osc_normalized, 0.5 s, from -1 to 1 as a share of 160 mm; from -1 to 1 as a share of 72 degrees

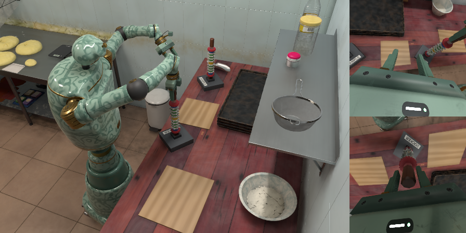R 466 67 1144, 1 0 -100, 19 98 0, 44. L 453 329 1208, 59 -38 -71, -53 -85 1, 50. Base. Camera 614 -1205 2120, -9 75 -66, 100 8 -4

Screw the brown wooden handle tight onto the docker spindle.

[0.003, 0.000, 0.003, -0.005, -0.002, 0.797, 0.21, 0.000, 0.000, 0.000, 0.000, 0.000, 0.000, 0.08, 0.000, 0.000, 0.000]
